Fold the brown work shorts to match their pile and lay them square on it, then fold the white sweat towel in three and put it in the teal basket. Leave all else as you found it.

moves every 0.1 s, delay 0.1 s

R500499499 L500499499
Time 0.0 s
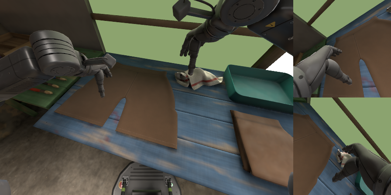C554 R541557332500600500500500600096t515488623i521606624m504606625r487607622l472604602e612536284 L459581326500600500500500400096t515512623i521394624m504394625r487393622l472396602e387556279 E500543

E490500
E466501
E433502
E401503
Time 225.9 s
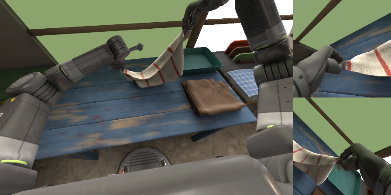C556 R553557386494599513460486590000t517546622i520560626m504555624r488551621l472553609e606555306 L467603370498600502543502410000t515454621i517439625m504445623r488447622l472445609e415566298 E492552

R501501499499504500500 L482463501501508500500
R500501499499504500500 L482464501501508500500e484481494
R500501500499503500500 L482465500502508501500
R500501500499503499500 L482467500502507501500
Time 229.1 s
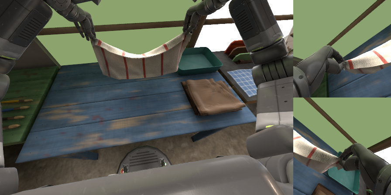C556 R555560387497599510473489596000t517546622i520560626m504555624r488551621l472553609e605555306 L442561371498600510514510401000t516454621i517439625m504445624r488447622l472445609e398548289 E492552

hold
hold
hold
hold
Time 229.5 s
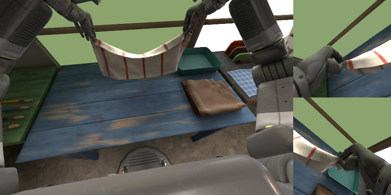C556 R555560387497599510473489596000t517546622i520560626m504555624r488551621l472553609e605555306 L442561371498599510514510401000t516454621i517439625m504445624r488447622l472445609e398548289 E492552

hold
hold
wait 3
B500504500
B500514500
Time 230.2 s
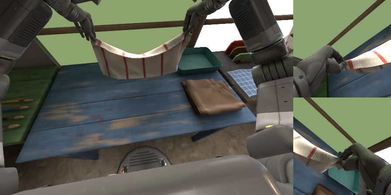C556 R555560387497599510473489596000t517546622i520560626m504555624r488551621l472553609e605555306 L442561371498600510514510401000t516454621i517439625m504445624r488447622l472445609e398548289 E492552

B500527500
B500541500
B500551500
B500556499
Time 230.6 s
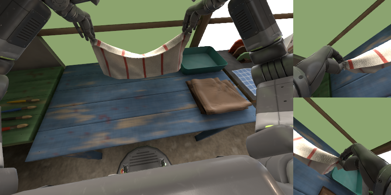C556 R554560387497599510473489596000t517546622i520560626m504555624r488551621l472553609e606555307 L441561371498599510514510401000t516454621i517439625m504445624r488447622l472445609e398549288 E492552

B500558499
L503498499 B500554499
B500547500
B500537500
